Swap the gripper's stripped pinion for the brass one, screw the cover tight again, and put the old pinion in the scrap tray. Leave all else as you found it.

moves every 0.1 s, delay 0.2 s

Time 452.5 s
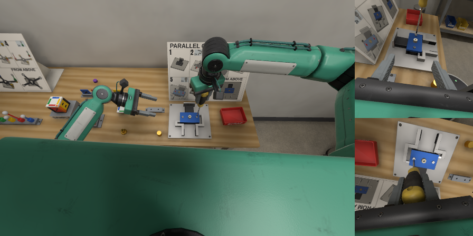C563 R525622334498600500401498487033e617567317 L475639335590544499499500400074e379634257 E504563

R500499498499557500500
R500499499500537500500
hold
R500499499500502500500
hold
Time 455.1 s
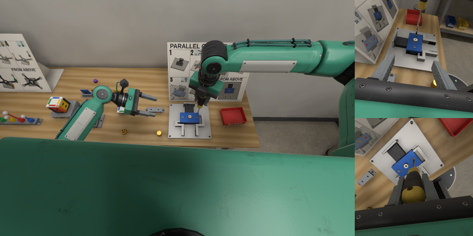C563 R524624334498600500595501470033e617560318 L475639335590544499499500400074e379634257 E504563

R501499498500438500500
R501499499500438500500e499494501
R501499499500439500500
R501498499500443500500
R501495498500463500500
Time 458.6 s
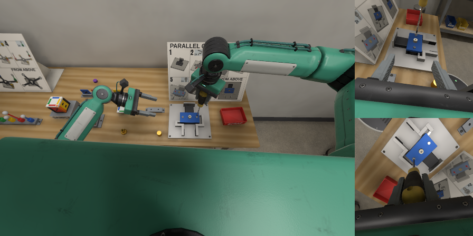C563 R525622334498600500420499560033e617568317 L475639335590544499499500400074e379634257 E504563

R500501500500457500500e499493502
R500499500500446500500
R500499499501444500500
R500499499501444500500
R500499499501444500500e498493502
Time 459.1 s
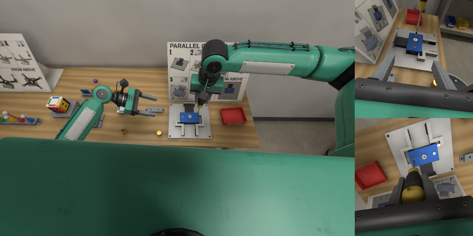C563 R525623334498600499400498492033e617566318 L475639335590544499499500400074e379634257 E504563

R500499499500443500500
R500499499501444500500
R500499499501444500500e500495501
R500499499500444500500
R500500499500444500500
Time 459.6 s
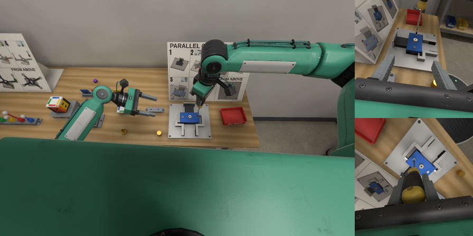C563 R524623334499600500447499415033e617563318 L475639335590544499499500400074e379634257 E504563

R500500498501443501500e499493501
R501500498501444501500
R501500498501444500500
R500500499501443500500
R500500499501443500500
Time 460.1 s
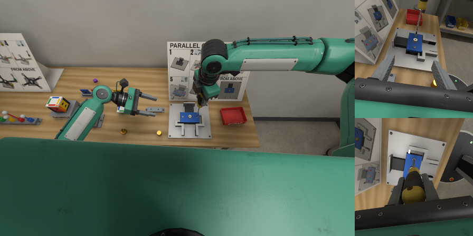C563 R524623334499600499553500415033e616559319 L475638335590544499499500400074e379634257 E504563

R501500499500444501500e500495500
R501500498500444501500
R501500498501444500500
R501500498501443500500
R501500499500443500500e499495501
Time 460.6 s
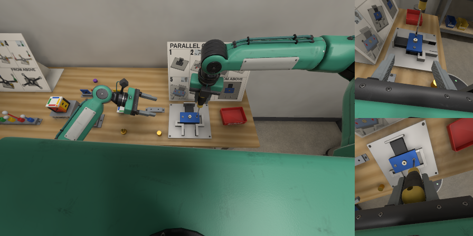C563 R524623334499600500600501502033e616557319 L475639335590544499499500400074e379634257 E504563

R501499499500447501500 Le501499501
R501496499500466500500
R501492499500487500500
hold
hold
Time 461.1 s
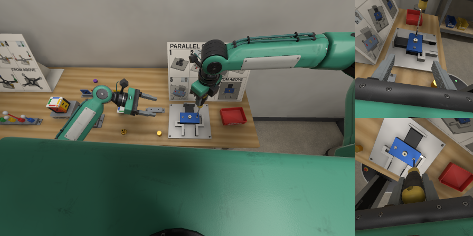C563 R524622333499600499574501568033e616555319 L475639335590544499499500400074e379634257 E504563

hold
R500494499500503500500
R499490499500508500500
R497491499500523500500
R495495499500538500500
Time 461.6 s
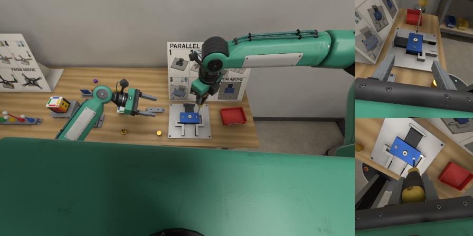C563 R524620333499600499577501564033e616554319 L475639335590544499499500400074e379634257 E504563

R493497499500548500500
R493498499500552500500
R493499499500554500500e494500504
R493499499500554500500
R493499499500554499500
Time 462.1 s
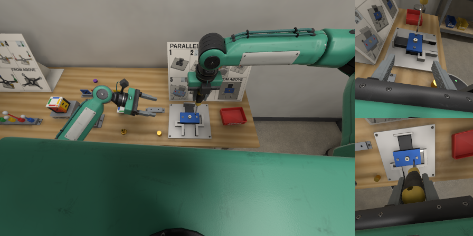C563 R521619333498600500599502485033e614555321 L475639335590544499499500400074e379634257 E504563

R493499499499554500500
R493499499499553500500e492503504
R493499499500553500500e492502504
R492499499500554500500e493500504
R492499498500554500500
